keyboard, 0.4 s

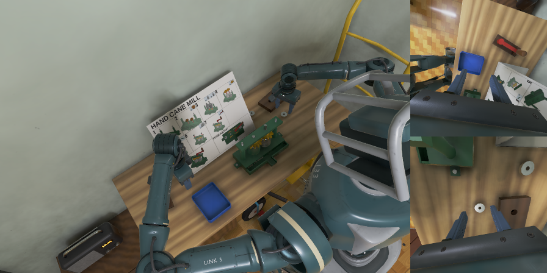R 223 979 797, 1 100 0, -78 0 63, 53. L -183 797 387, 0 100 0, -60 0 80, 52. Base. Camera 1053, -11 82 56, 99 14 0

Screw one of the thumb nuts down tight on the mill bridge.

R> d7 f12 w9 q1
